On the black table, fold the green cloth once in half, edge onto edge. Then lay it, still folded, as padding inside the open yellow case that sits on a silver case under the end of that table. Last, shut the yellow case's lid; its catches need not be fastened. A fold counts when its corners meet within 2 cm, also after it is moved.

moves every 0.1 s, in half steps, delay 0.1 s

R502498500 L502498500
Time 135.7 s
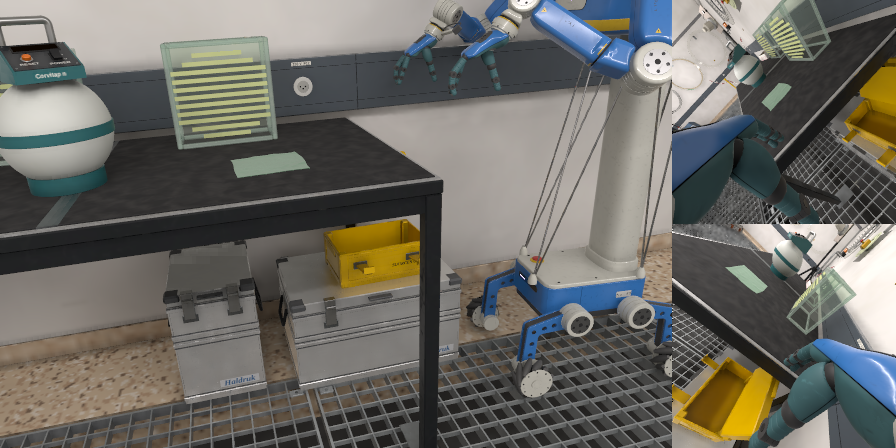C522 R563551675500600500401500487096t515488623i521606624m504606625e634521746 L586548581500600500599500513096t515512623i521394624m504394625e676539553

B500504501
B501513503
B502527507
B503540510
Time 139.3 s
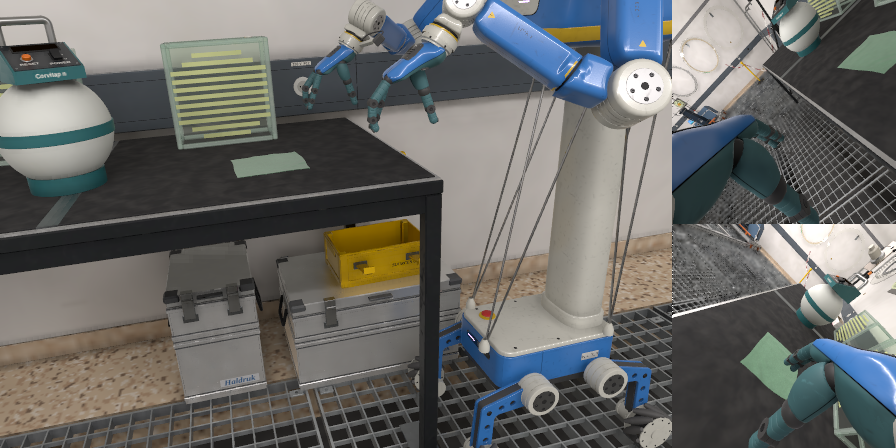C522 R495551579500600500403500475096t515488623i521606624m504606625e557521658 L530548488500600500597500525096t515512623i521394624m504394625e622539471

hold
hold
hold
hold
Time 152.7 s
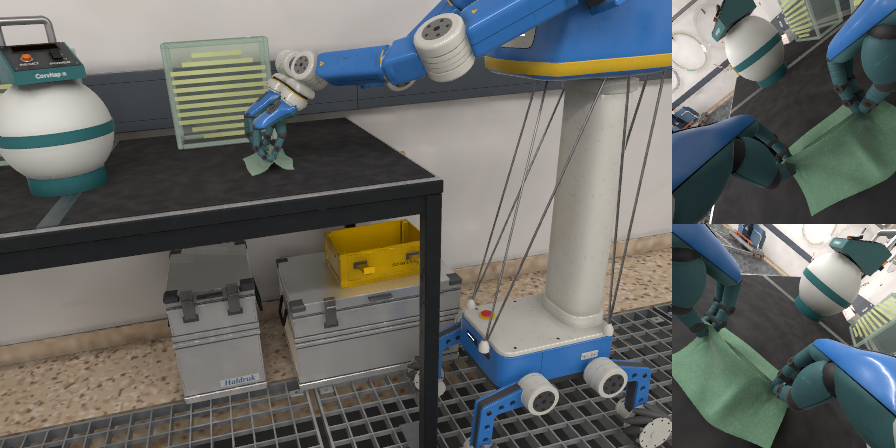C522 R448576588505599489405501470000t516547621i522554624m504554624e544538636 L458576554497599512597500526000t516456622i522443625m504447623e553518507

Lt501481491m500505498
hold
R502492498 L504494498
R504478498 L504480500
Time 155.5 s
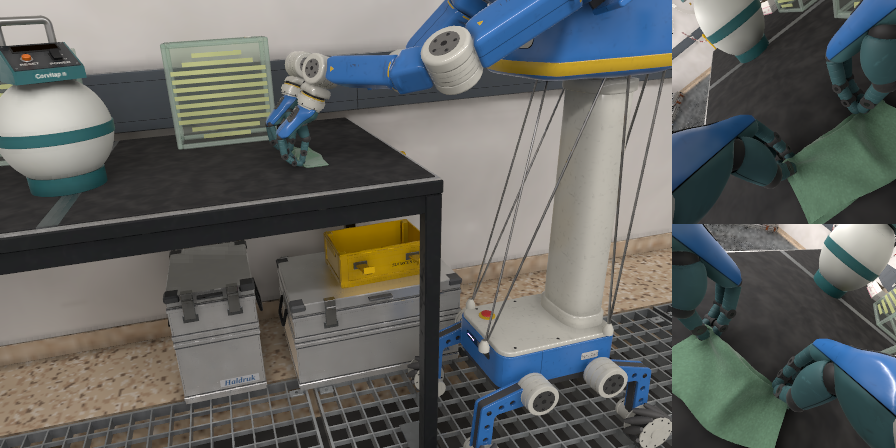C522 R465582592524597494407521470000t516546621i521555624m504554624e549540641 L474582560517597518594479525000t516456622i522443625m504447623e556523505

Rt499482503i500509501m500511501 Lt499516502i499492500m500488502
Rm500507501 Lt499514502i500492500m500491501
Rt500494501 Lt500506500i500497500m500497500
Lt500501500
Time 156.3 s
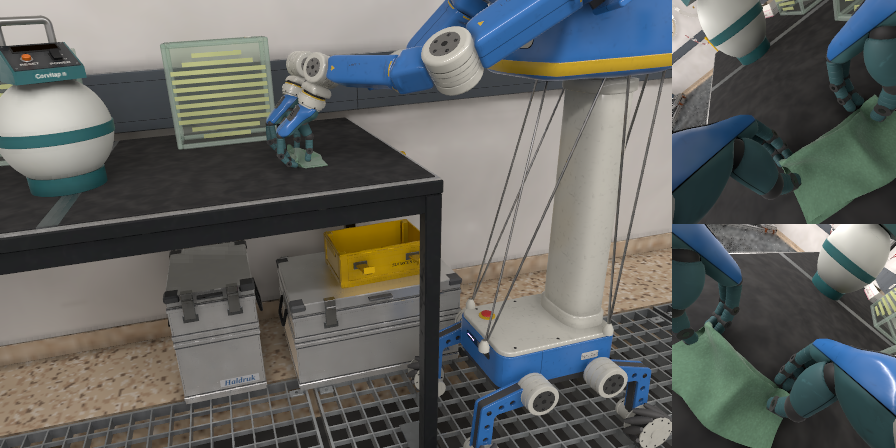C522 R465580592521598493406518470020t515529625i521564625m504564625e550541642 L474580560514598517595482525021t515471624i521435625m504436625e556524503

R491486495494500519500 L491488495496500517500
R487496495494500517500 L487496493496500519500
R485500494494500517500 L487502495496500517500e500500496
R487506493496500515500 L487508495496500515500
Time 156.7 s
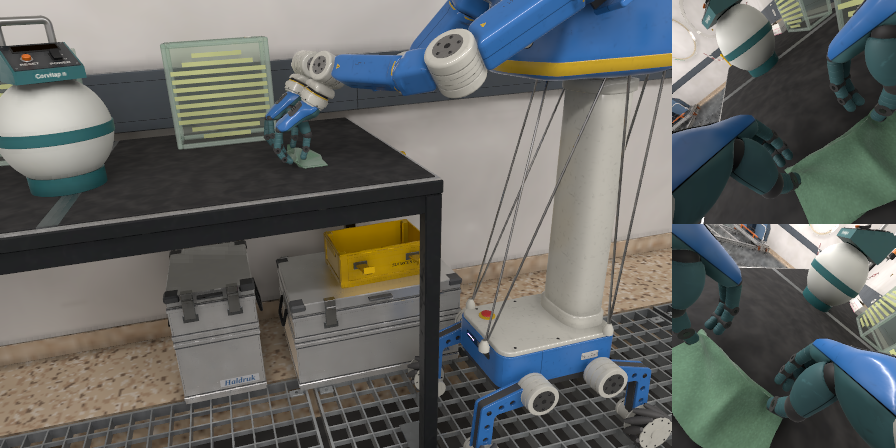C522 R461579591508599489405505470020t515529625i521564625m504564625e553543643 L471580559502599513596495526020t515471624i521435625m504436625e557525501

R491510495497500512500 L489508495496500515500
R494512497497500512500 L494510497497500512500
R494508497497500510500t500499500i500502500m500502500 L496508497497500510500t500502500i500498500m500498500
R498492498 L500494496
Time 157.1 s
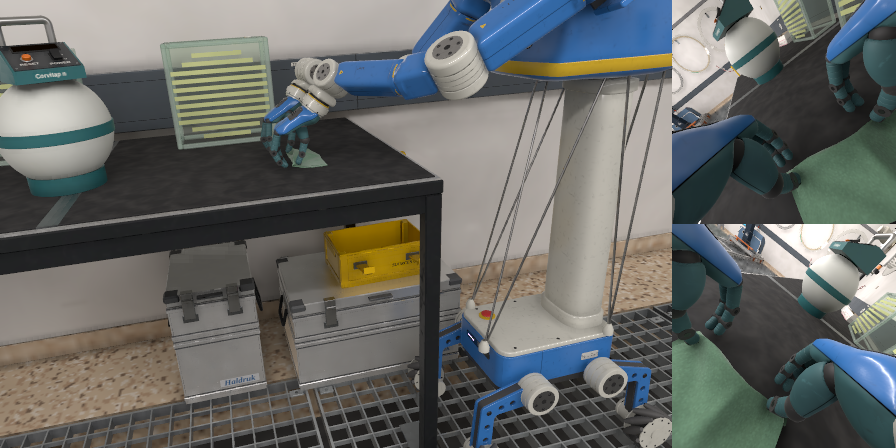C522 R459582590500599487405496470021t515529625i521564625m504564625e555545643 L468582558493599511597504526021t515471624i521435625m504435625e557526502

R502474500t500495500i500505500m500505500 L504474498500500500500t500505500i500495500m500495500
R510456503502500498500 L510456501502500496500
R521448506503502496500t500496500i500505500m500505500 L520448502500500496500t500506500i500495500m500495500
R529446509503500496500t500496500i500504500m500504500 L529446505500500496500
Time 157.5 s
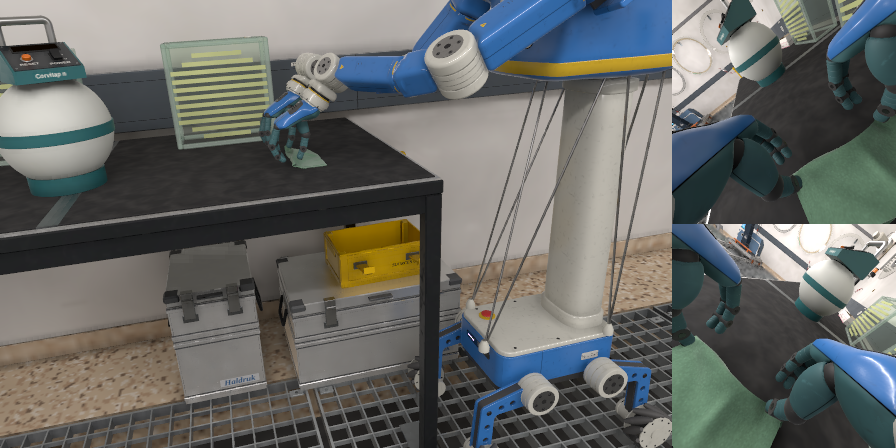C522 R460575591501599488405497470030t515524625i521569625m504569625e555544644 L470575558494599511597503526031t515476624i521430625m504430625e557524499

R533452508503500496500t500496500i500504500m500504500 L535450506499500494500t500504500i500497500m500497500
R529462509 L531462504m500498500
R521474506502500498500 L523474503500500496500
R510486503 L512488501
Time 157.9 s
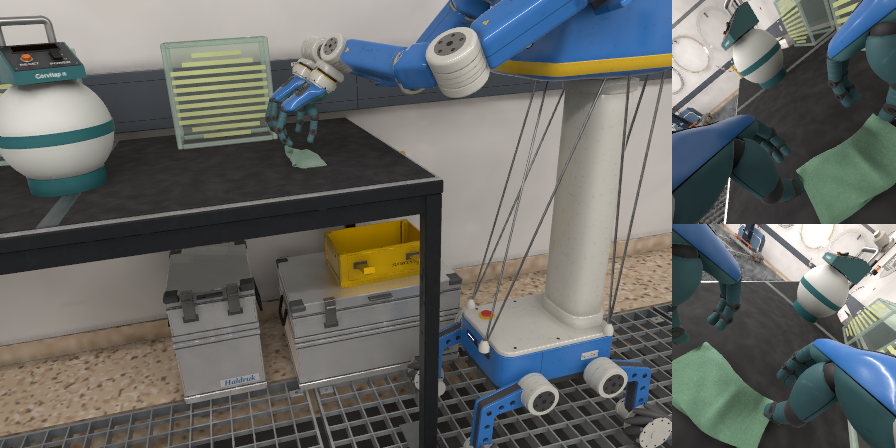C522 R466568593503599489405499470038t515521625i521573625m504573625e556543648 L476568559497599510597500526038t515480624i521427625m504427625e557524497

R504492500
hold
hold
R503496494502494500500 L505490491
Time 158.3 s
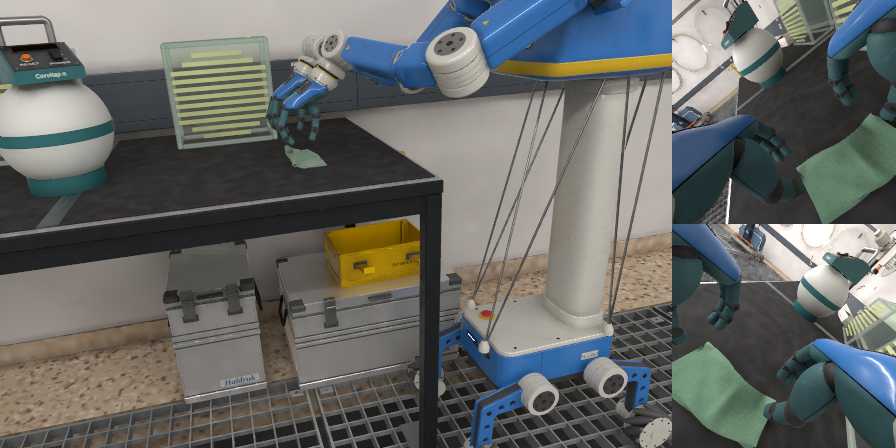C522 R466567593503599490405500470038t515520625i521573625m504573625e556542648 L476568559498599510597499526038t515480624i521427625m504427625e557524497

R507496489502486502500 L510484483
R510496481500478502500 L515480472e502494470
R513498476500470502500 L518474464
R513498472502464502500 L521466453
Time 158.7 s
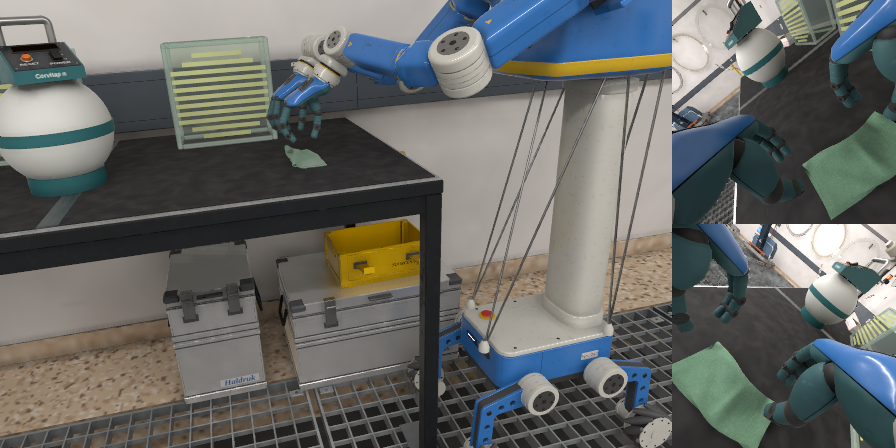C522 R467567590504600491410499456038t515520625i521573625m504573625e555541649 L478564555498599510597500526038t515480624i521427625m504427625e557523491

R515498470502462504500 L526462447
R514498468502460504500 L527460440
R514498468502460504500 L529458440500502500500
R515496470500460504500 L533454442498504500500
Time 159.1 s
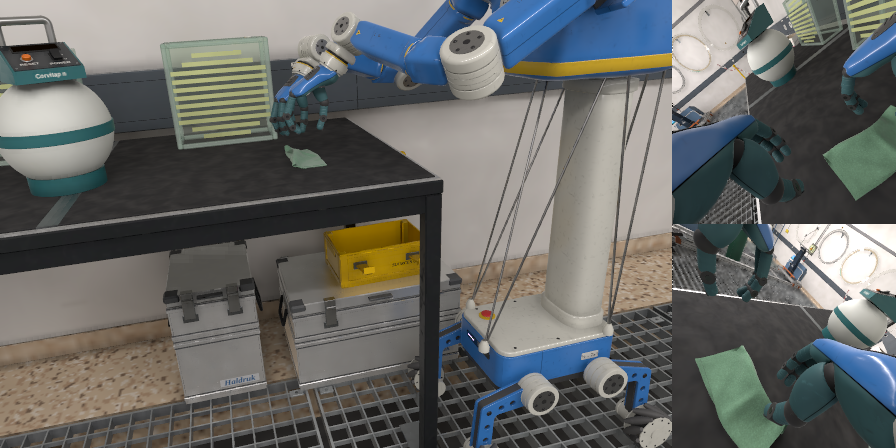C522 R470568584503600494426499433038t515520625i521573625m504573625e552539649 L483557543498599510597500525038t515480624i521427625m504427625e561523479

R517498470500460502500 L538452445498508500500
R515498470502460502500 L542452451496512498500e519480441
R514498468502460504500 L545450452496516498500
R516498468502460504500 L545448454496518500500
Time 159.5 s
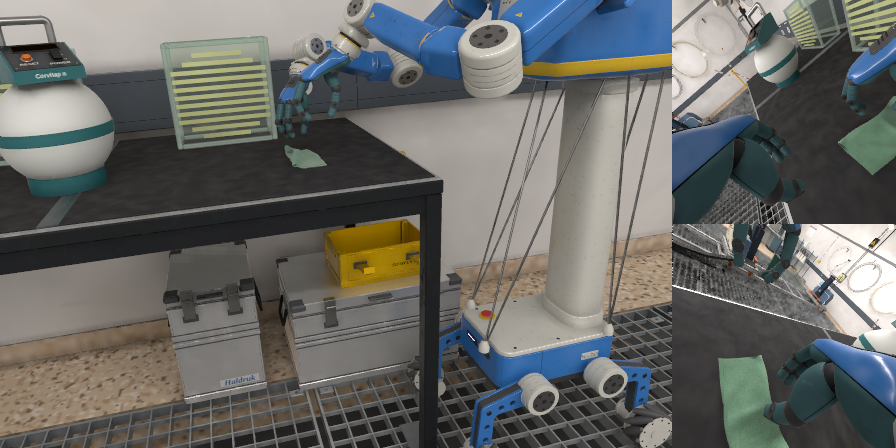C522 R472568578503600496448498415038t515520625i521573625m504573625e548537647 L491547533498600508598500518038t515480624i521427625m504427625e565519467

R517498470502460502500 L545450456496518500500
R515496470502460502500 L545448456496518498500
R515498470500460502500 L545448456496518498500
R514498468500460504500 L547448454496518498500
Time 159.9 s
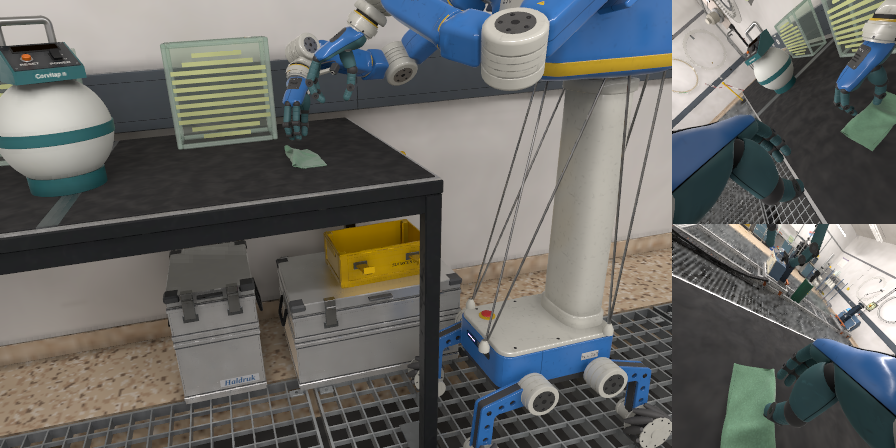C522 R475568572502600498474499403038t515520625i521573625m504573625e544535643 L500537524499600506600501505038t515480624i521427625m504427625e571515456

R517498470502460504500 L547450456496518500500
R515498472502462504500 L545450456496518500500
R513502474502464502500 L545450456496516498500
R510514483500470502500 L541452459496516498500
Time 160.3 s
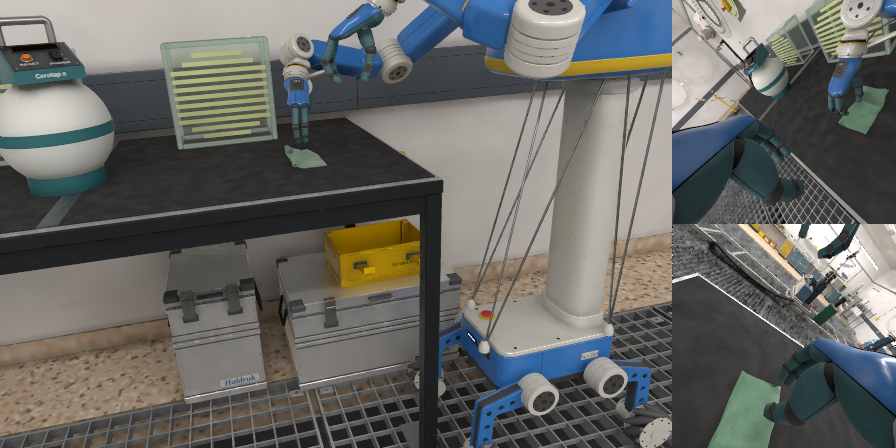C522 R478569566500600500502500400038t515520625i521573625m504573625e539532638 L509527514499600503600501492038t515480624i521427625m504427625e578510447

R507524489500476502500 L540456463496514500500
R504538498500478500500 L535462470498512500500
R504542500500478500500 L527468477498510498500
R502542500500482500500 L520476482498508498500
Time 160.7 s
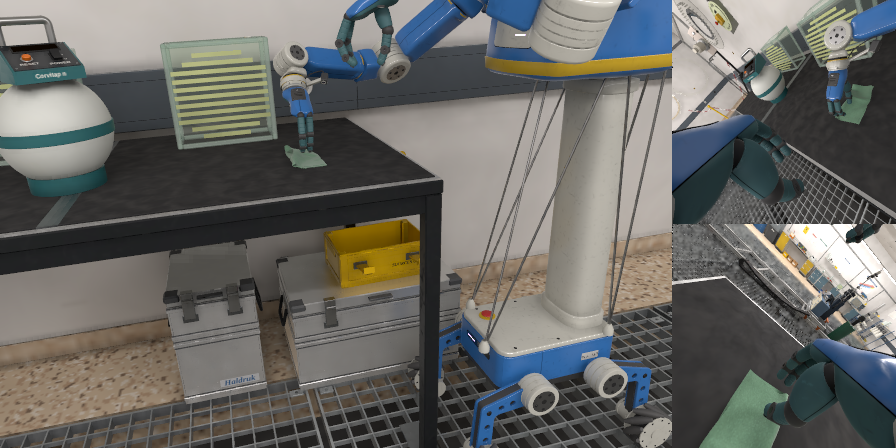C522 R478576565500600500519500402038t515520625i521573625m504573625e538532634 L516519508499600501599501483038t515480624i521427625m504427625e584505441

R502532500500486500500 L515482488498506500500
R502516502 L509492495
R502504500
hold
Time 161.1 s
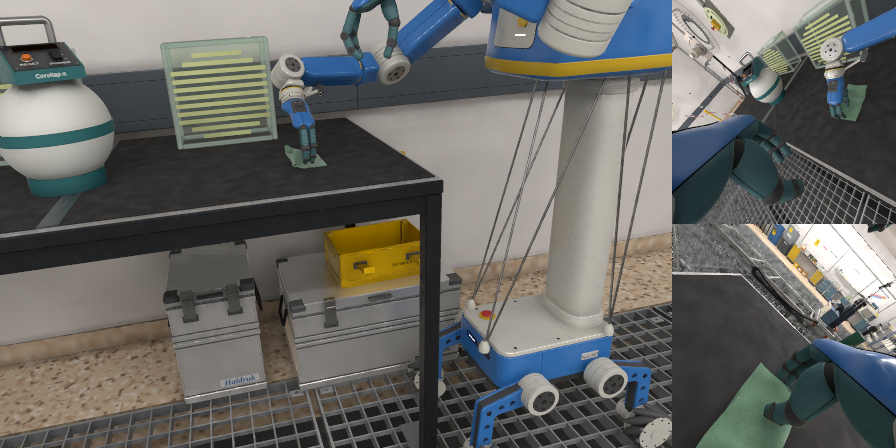C522 R478581565500600500525500403038t515520625i521573625m504573625e537533632 L518518506499600500598501480038t515480624i521427625m504427625e586504439

hold
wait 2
R502496502 L500496502
R500496502
hold
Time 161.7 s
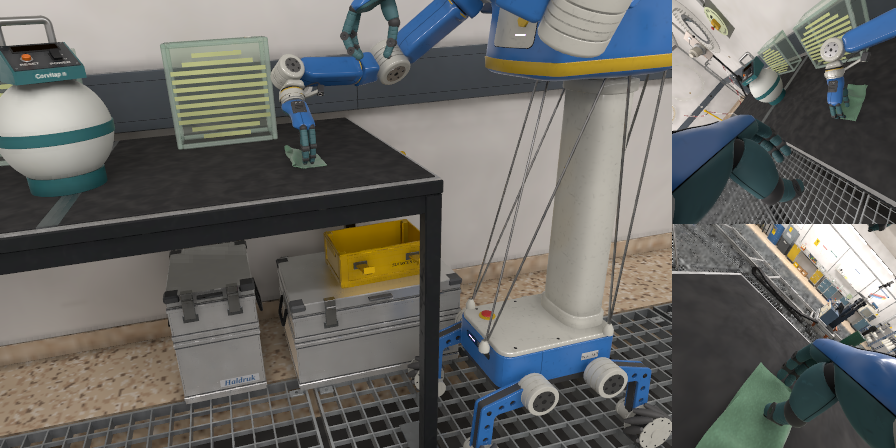C522 R478581565500600500525500403038t515520625i521573625m504573625e537533632 L518517506500600500598500481038t515480624i521427625m504427625e586504439

L502498502
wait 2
R502500502
R502504502
R502508502
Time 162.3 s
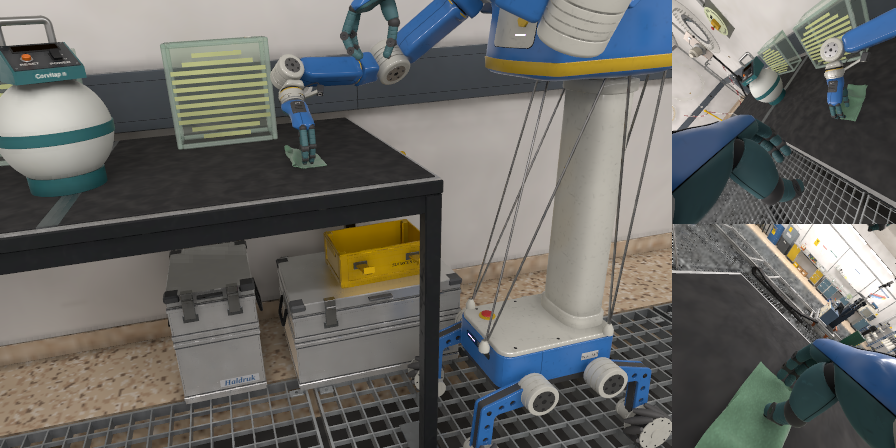C522 R478582565500600500525500403038t515520625i521573625m504573625e537533631 L518518506500600500598500481038t515480624i521427625m504427625e586504439

R502508500
R502508500
R502508502
R502508502
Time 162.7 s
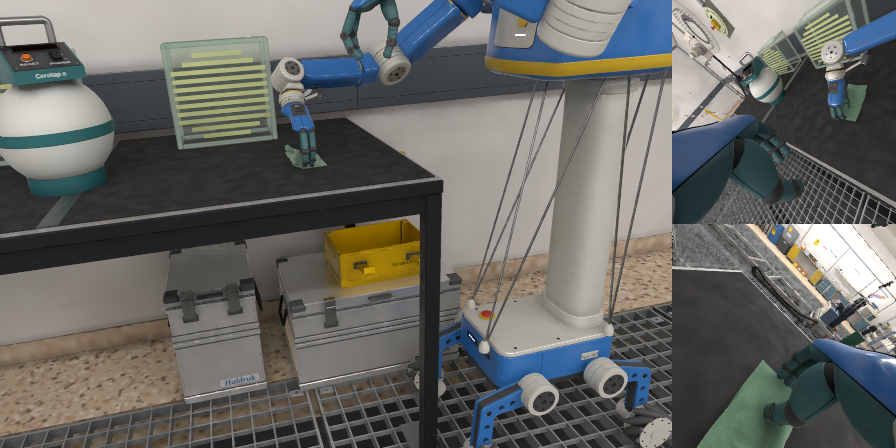C522 R478583565500600499525500403038t515520625i521573625m504573625e537533631 L518517506499600500598501481038t515480624i521427625m504427625e586504439

hold
hold
Rt501503500
Rt501509499i500496500m500498500
Rt501516497i500491498m500496499
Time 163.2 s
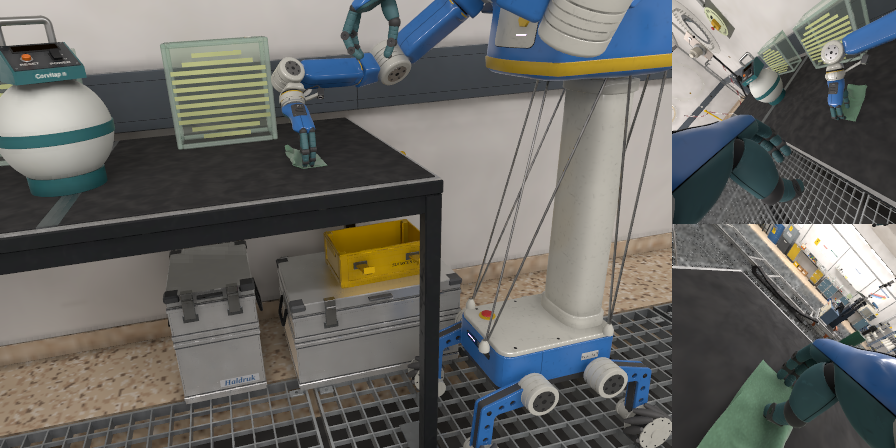C522 R478583565499600500525500403036t515521625i521573625m504572625e537533631 L518517506499600500598501481038t515480624i521427625m504427625e586504439

Rt502520495i499488497m500494499
Rt502518495i499488497m500494499
Rt501514496i500490498m500494500
Rt501510497i500492499m500495500
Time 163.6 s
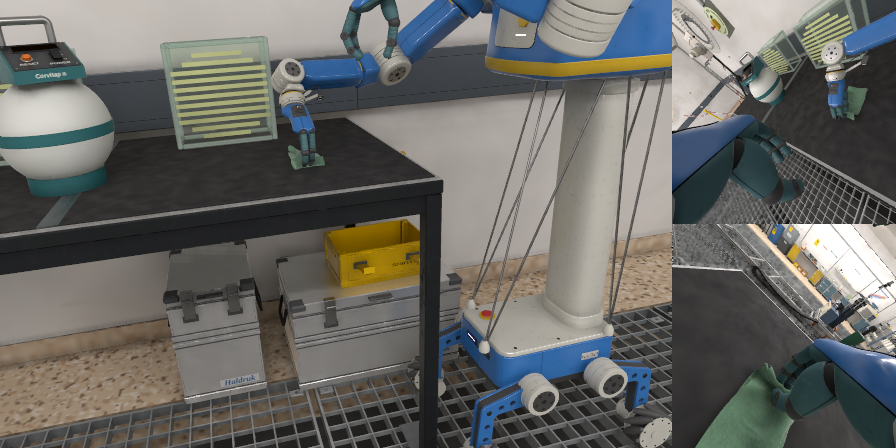C522 R478584565500600499525499403004t517542620i521559623m504564623e538533631 L518518506500600500598500481038t515480624i521427625m504427625e586504439

Rt501508497i500493498m500496500
R502504504t500505499i500494499
R502506504t500501501i500497500m500499501
Rt500498502i500499501m500501502
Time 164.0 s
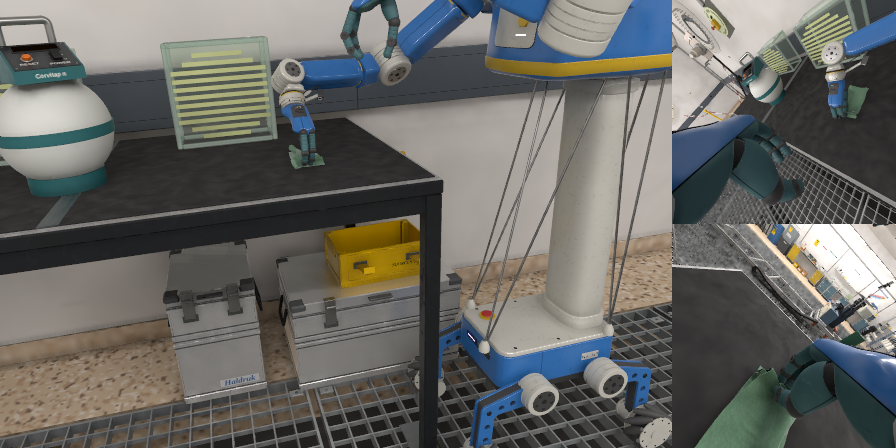C522 R478583565500600499525499403001t516543621i521558624m504560623e538533631 L518517506499600500598501481038t515480624i521427625m504427625e586504439

Rt500497502
Rt500497501m500500501
Rt500496501i500501500m500501501
Rt499493502i500504501m500502501
Rt500499501i500500501
Rt501506498i500496499m500499500
Rt502514495i500491497m500497499
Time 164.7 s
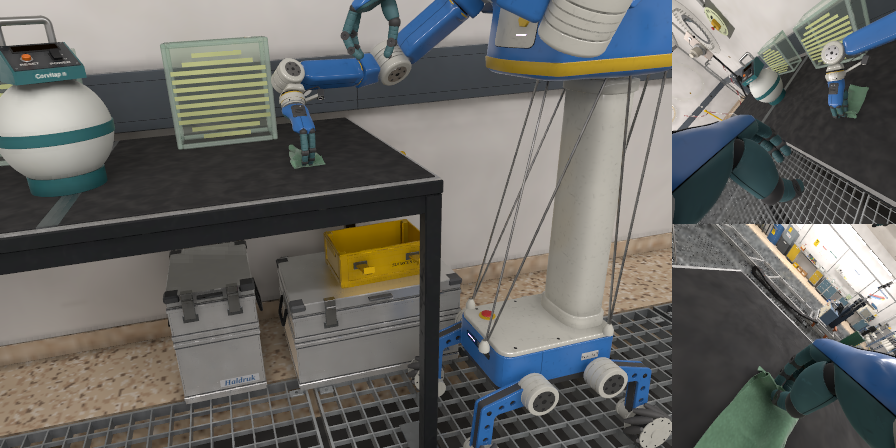C522 R478583564499600499525499403005t515539622i521558624m504560624e538533631 L518517506499600500598501481038t515480624i521427625m504427625e586504439

Rt502516494i499490496m500496499
Rt502516493i499489496m500496499
Rt502517493m500496499
Ri500488495
Rt502518492i500487495m500496499
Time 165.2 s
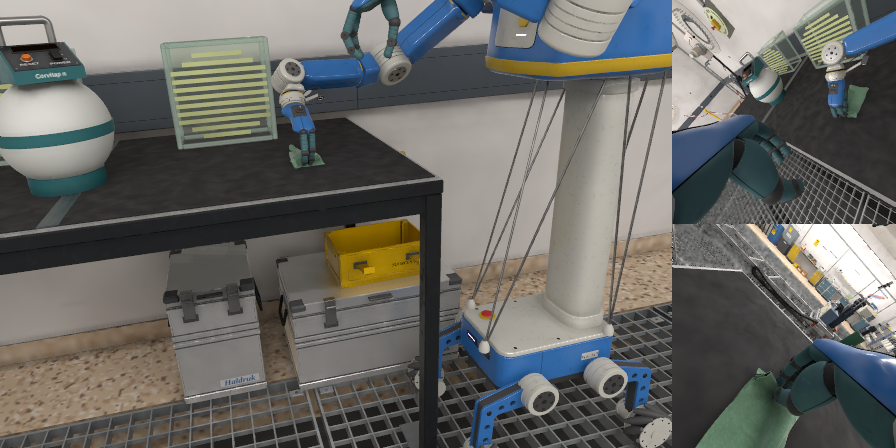C522 R478583565500600499525499403000t515543622i521557624m504557623e538533631 L518517506499600500598501481038t515480624i521427625m504427625e586504439

R502506504
hold
Ri498487495m501496498
hold
Rt503518492
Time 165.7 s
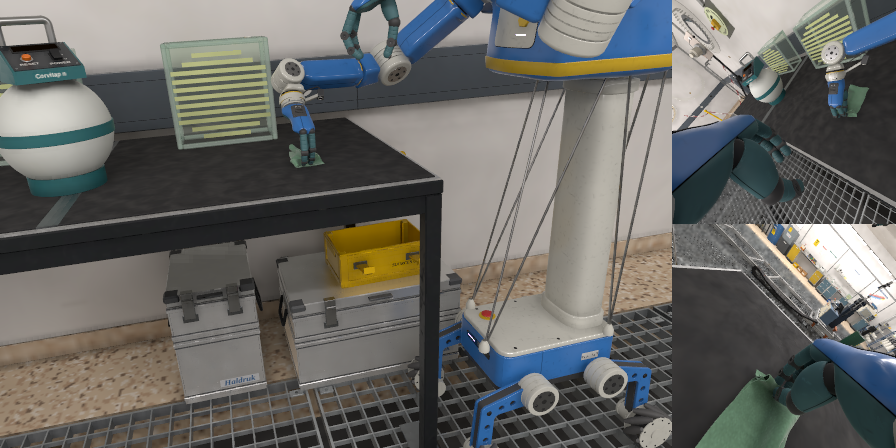C522 R478583565500600499525499403000t515544622i521556624m504557623e538533631 L518517506499600500598501481038t515480624i521427625m504427625e586504439

hold
R500496502500500500500
R500488504502500500500i499486494m500495498
R499478508
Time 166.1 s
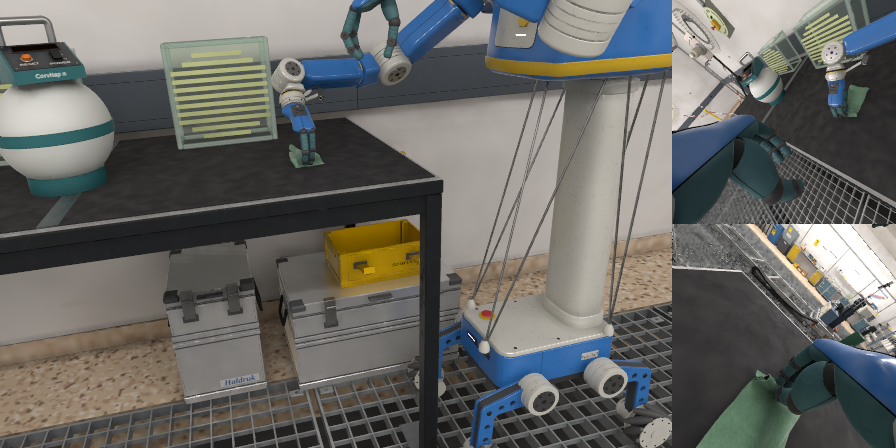C522 R478583565500600499525499403000t514544622i520556624m505557623e538533631 L518518506500600500598500481038t515480624i521427625m504427625e586504439

R500458514
R498438520
R495424529500504500500
R492416535500508500500
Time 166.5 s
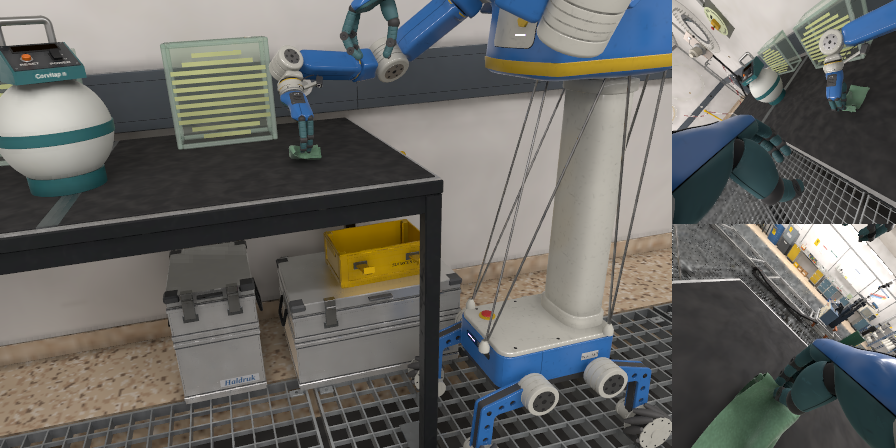C522 R477572569500600500524500403000t514544622i520556624m504556623e536530635 L518517506499600500598501481038t515480624i521427625m504427625e586504439

R491408545500514500500
R492402553502520500500
R503408562504526500500
R524420566508530497500
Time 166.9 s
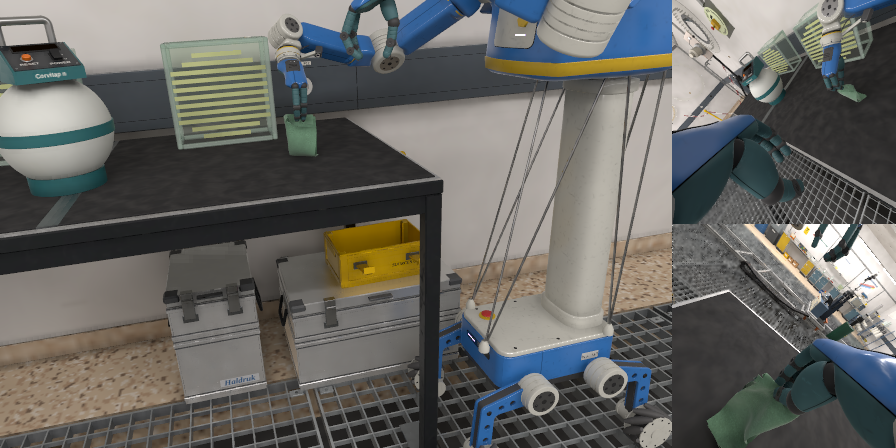C522 R476553579500600501511501401000t514544622i520556624m504556623e536525645 L517518506500600500598500481038t515480624i521427625m504427625e586504439

R554450566512534497500
R578478561514536496500
R594494559516536496500
R596496559518536496500
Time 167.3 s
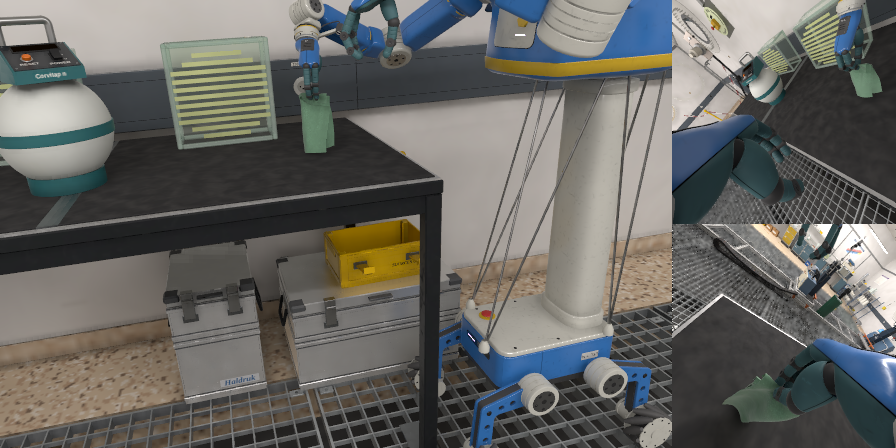C522 R490547593503599510486511402000t514544622i520556624m504556623e547525661 L517518506500600500598500481038t515480624i521427625m504427625e586504439

R594498559518536496500
R592498560516536496500
R588498566515536494500
R581500573513538492500
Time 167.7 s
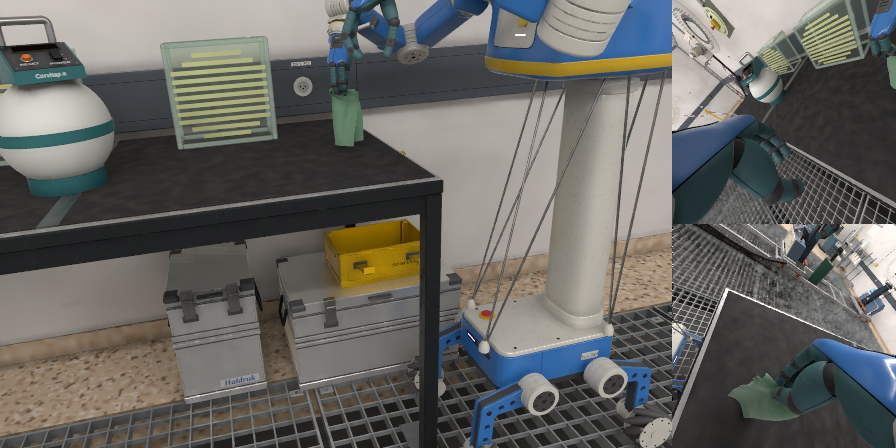C522 R509547606509597520461522410000t514544622i520556624m504556623e563523675 L517518506500600500598500481038t515480624i521427625m504427625e586504439

R572500584511538493500e587484554
R567502593511538493500e596486549
R564502597511538493500e602486542
R562502599509538493500e605486532
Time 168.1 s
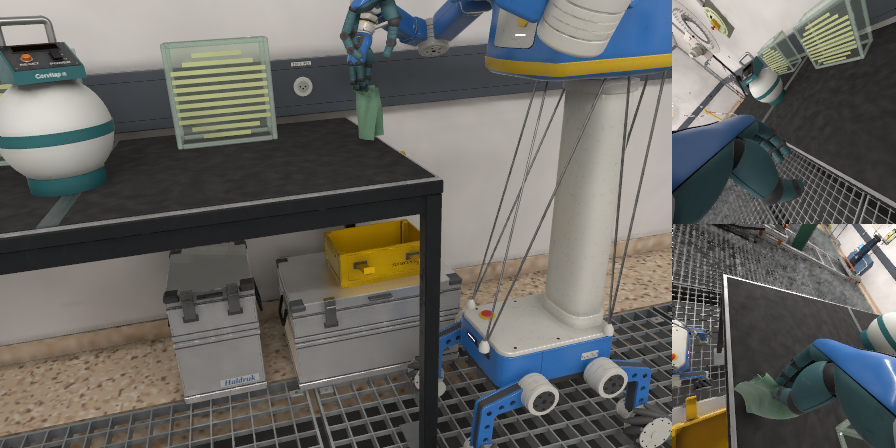C522 R523547624520595523440531426000t514544622i520556624m504556623e583519685 L517517506500600500598500481038t515480624i521427625m504427625e586504439

R562506599507538493500
R560512600505538495500
R554520600502538500500
R550528603500538502500
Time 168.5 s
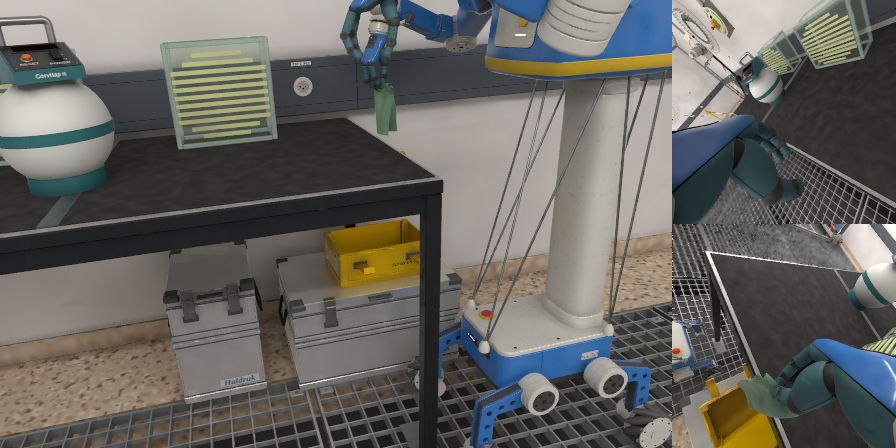C522 R535550645528594519423534446000t514544622i520556624m504556623e607520688 L517517506500600500598500481038t515480624i521427625m504427625e586504439

R550532603498538504500
R548536599499536506500
R540556582497530510500
R527580559496522515500
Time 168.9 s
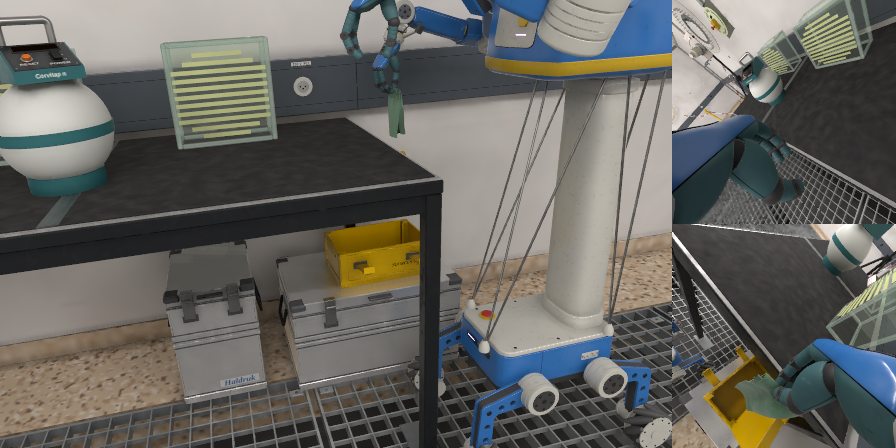C522 R544559665528596510410529466000t514544622i520556624m504556623e631523680 L518517506500600500598500481038t515480624i521427625m504427625e586504439

R512600531494514519500
R501608510494508521500e542554433
R496604498496504521500
R495590495496502519500
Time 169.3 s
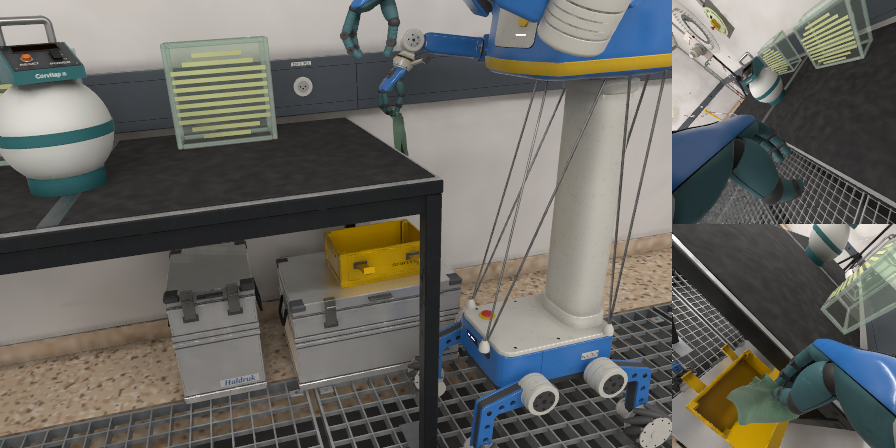C522 R544580669515599504405516472000t514544622i520556624m504556623e641533668 L517518506500600500598500481038t515480624i521427625m504427625e586504440

R498566496498502514500
R500544498497502510500
R500520500
hold
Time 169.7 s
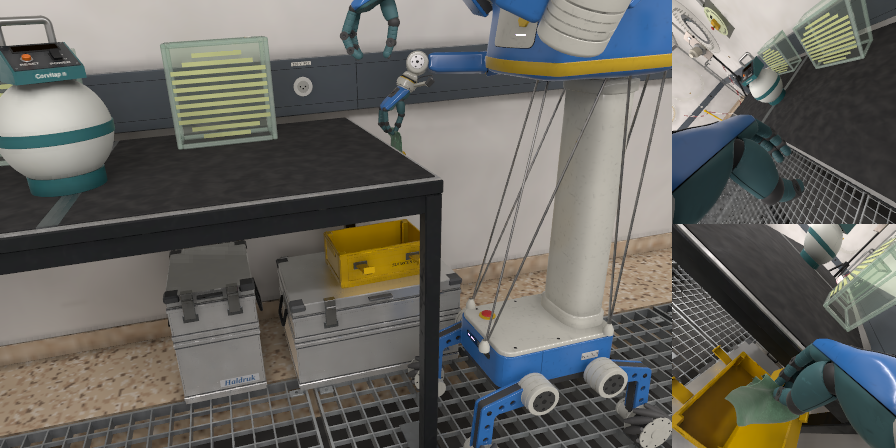C522 R544591668508600502404508473000t514544622i520556624m504556623e643537662 L518517506500600500598500481038t515480624i521427625m504427625e586504440

hold
hold
hold
hold
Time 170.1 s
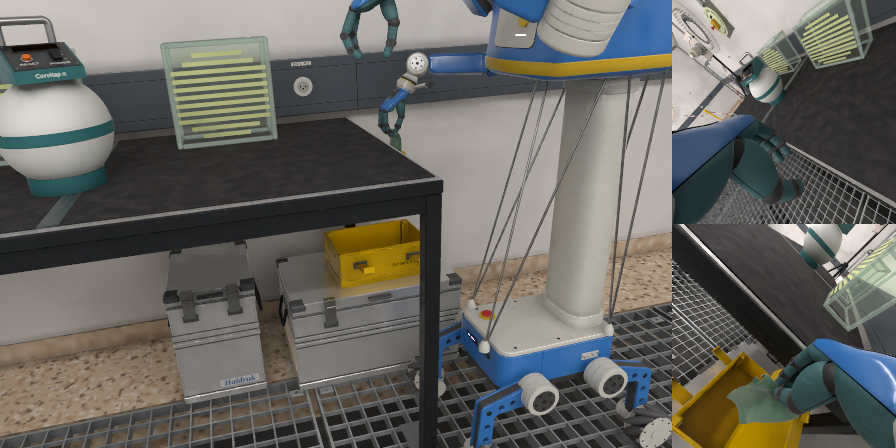C522 R543591668508600502404508473000t514544622i520556624m504556623e643537662 L517518506500600500598500481038t515480624i521427625m504427625e586504440

hold
hold
R502498500 L502498500
R502504500e500508498 L502504500e500506500
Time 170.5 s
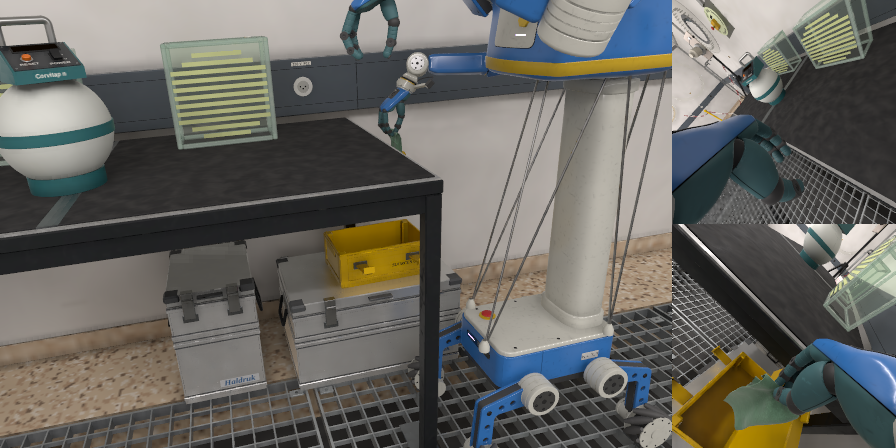C522 R543591668508600502404508473000t514544622i520556624m504556623e643537662 L517518506500600500598500481038t515480624i521427625m504427625e586504440

R502514498e500518498 L502516500e500518500
R502526498e500532500 L502528500e500530500
R502538500e500542500 L502538500e500542500
R502546500e500546500 L504546498e502548500
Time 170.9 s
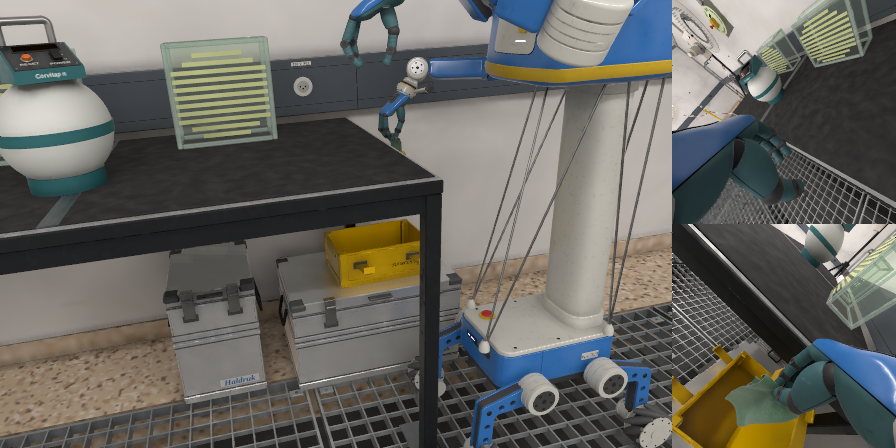C522 R543597668508600502404508473000t514544622i520556624m504556623e643543661 L517523506500600500598500481038t515480624i521427625m504427625e586510440

R502556500e498548498 L504554500e504552500
R502550500e498546498 L504550500e502548500
R502544500e500546498 L502546500e500546500
R502538500e500544500 L502540500e500544500
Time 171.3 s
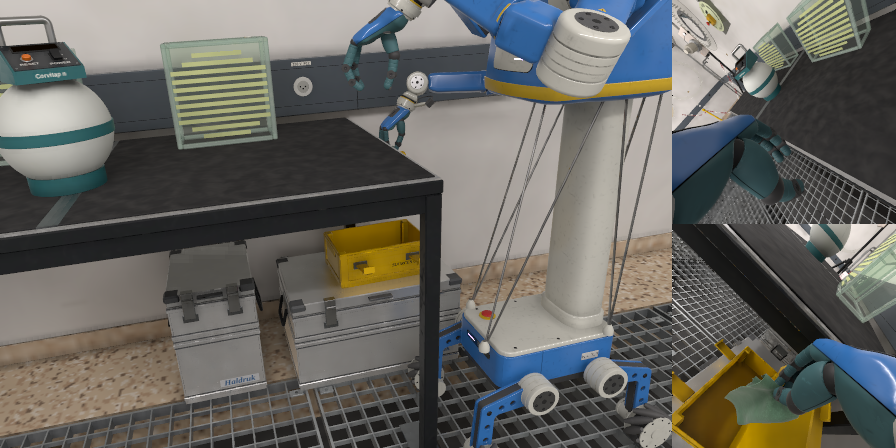C522 R543608668508600502404508473000t514544622i520556624m504556623e642552661 L517534506499600500598501481038t515480624i521427625m504427625e587520439

R502542500e500544500 L502542500e500544500
R502542500e500544500 L504542500e500544500
R502542500e500544500 L502542500e500544500
R502538500e500544500 L502538500e498542500
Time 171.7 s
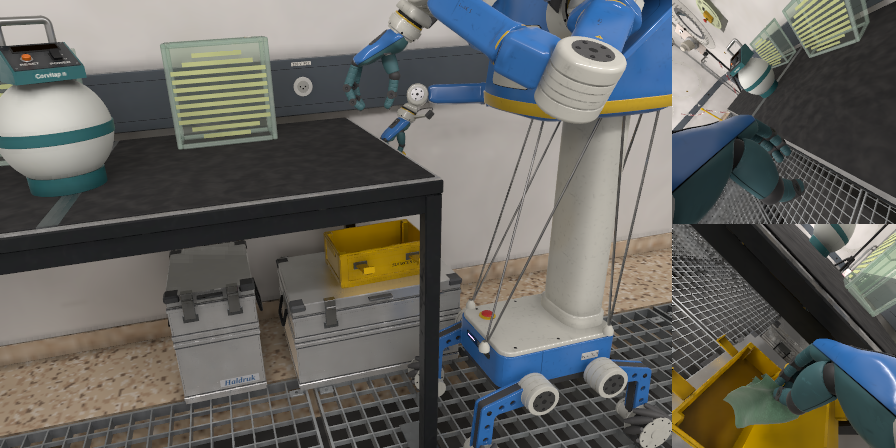C522 R544617668508600502404508473000t514544622i520556624m504556623e643561661 L518544506500600500598500481038t515480624i521427625m504427625e587529439

R502538500e500544500 L502538500e498542500
R502542500e498544500 L502542500e500544500
R500542500e498544500 L502542500e500544500
R500540500e498542500 L502540500e500544500
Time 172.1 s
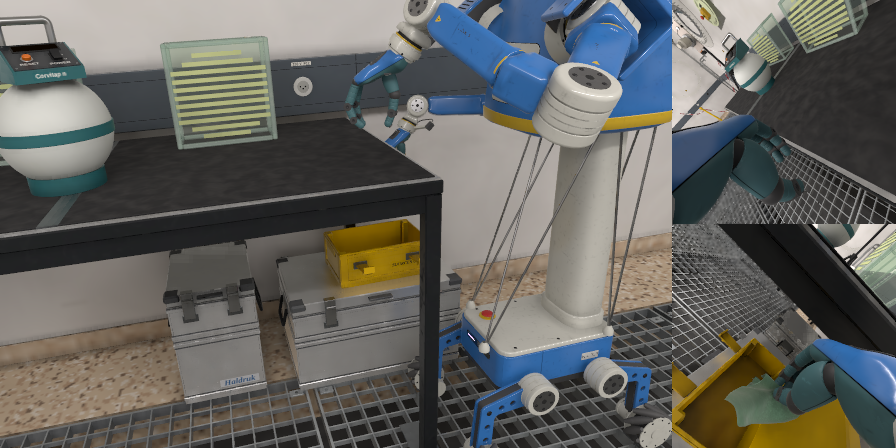C522 R544626668508600502404508473000t514544622i520556624m504556623e642571661 L517553506500600500598500481038t515480624i521427625m504427625e586538439

R502538500e500542500 L502538500e500542500
R502538500e500542502 L502538498e500542500
R502538500e500544502 L504538498e500542500
R502532500e500544502 L504534500e496540500
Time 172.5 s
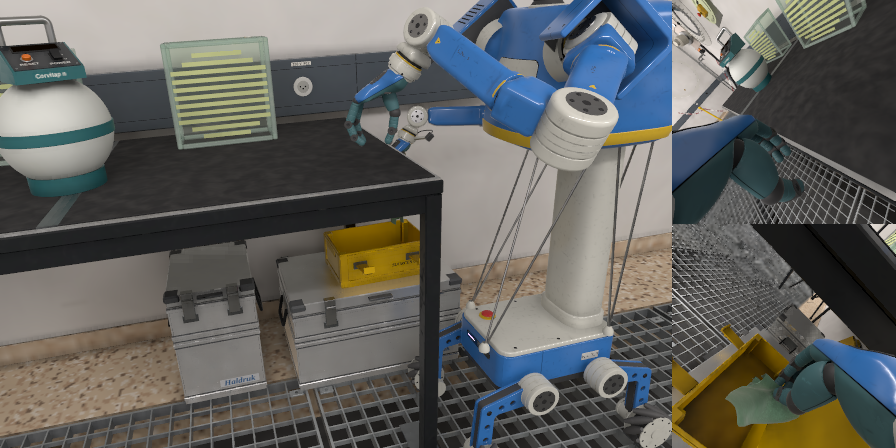C522 R544635668508600502404508473000t514544622i520556624m504556623e642579661 L518561506500600500598500481038t515480624i521427625m504427625e587547439

R502522500e500534502 L502522500e494530501
R502512500e500520502 L502510500e496518500
R502502500
L502498500
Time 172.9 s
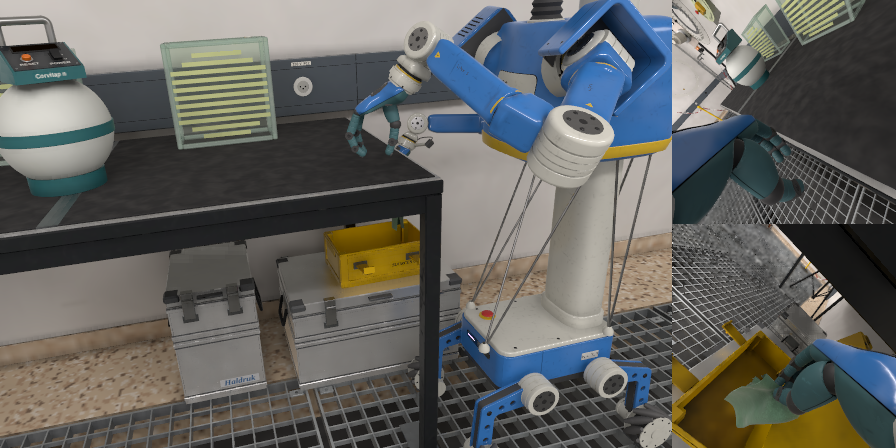C522 R544638668508600502404508473000t514544622i520556624m504556623e643584662 L518564506500600500598500481038t515480624i521427625m504427625e586551439

hold
hold
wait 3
R500500500
R502514498500500502500
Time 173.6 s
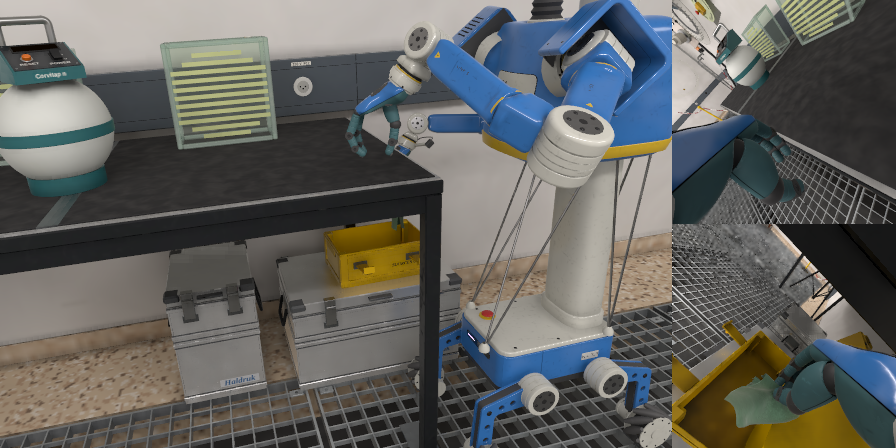C522 R544638668508600502404508473000t514544622i520556624m504556623e643584662 L518565506500600500598500481038t515480624i521427625m504427625e586551440

R502534496500500504500
R503558494501500506500
R503576494499500506500
R503594496500500502500
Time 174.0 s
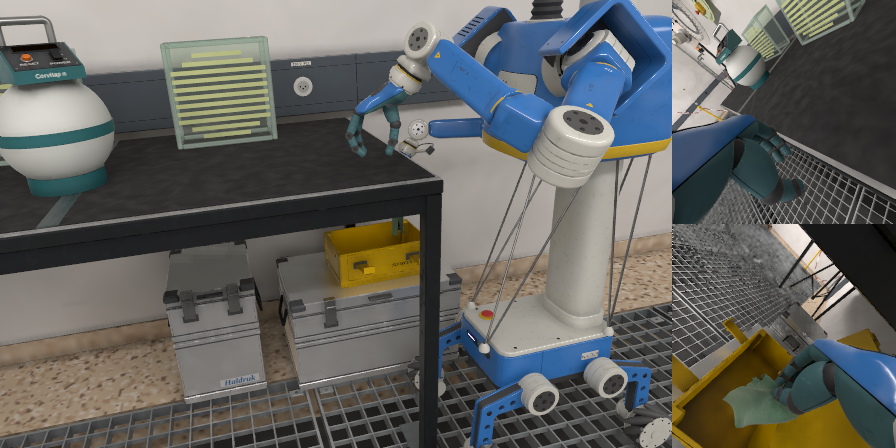C522 R544647667505600502404505473000t514544622i520556624m504556623e643587657 L518565506500600500598500481038t515480624i521427625m504427625e586551439

R502604498
R500606500502500496500e467532478
R498600498501500494500e459532481
R485586494505500487500e446532488
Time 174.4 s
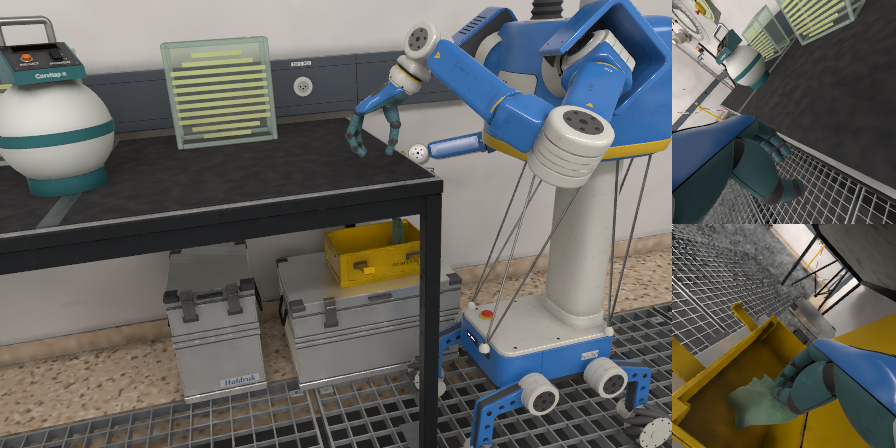C522 R544669667506600502404507473000t514544622i520556624m504556623e636593653 L517565506500600500598500481038t515480624i521427625m504427625e586551440

R473574491506500481500e433534494
R454560489506500483500
R444554485505500489500
R440546483
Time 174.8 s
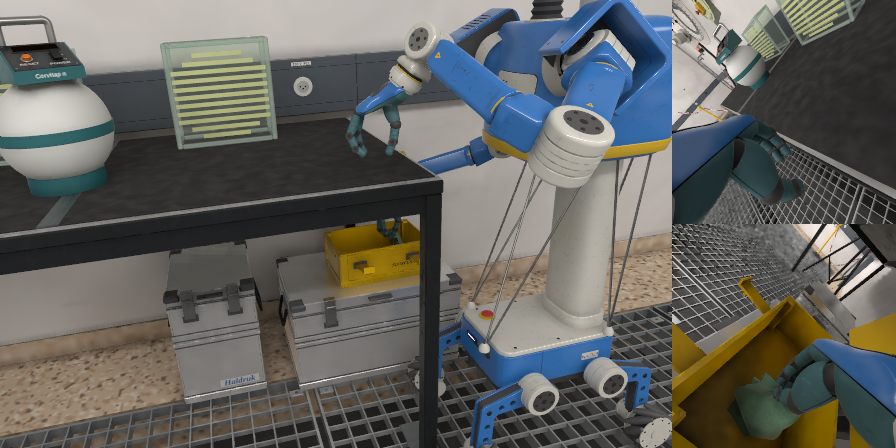C522 R537684665517598505405518473000t514544622i520556624m504556623e621600652 L518565506500600500598500481038t515480624i521427625m504427625e586551439

R439542481500500500500
R437538481499500506500
R439532481496500515500
R446524484496500517500
